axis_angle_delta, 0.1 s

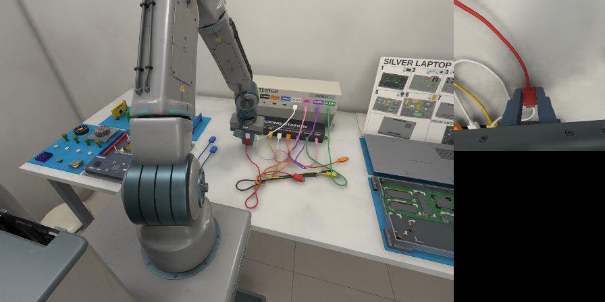R 519 -41 30, 26 1 -97, 0 100 1, 19. Base. Camera -144 -176 550, 73 24 -64, 29 -96 -3

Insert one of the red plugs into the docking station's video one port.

position: 0.5 0.1 2.1; rotation: -0.94 0.34 0.00 0.5; gripper: 0.0
base: 0.0 0.0 0.0
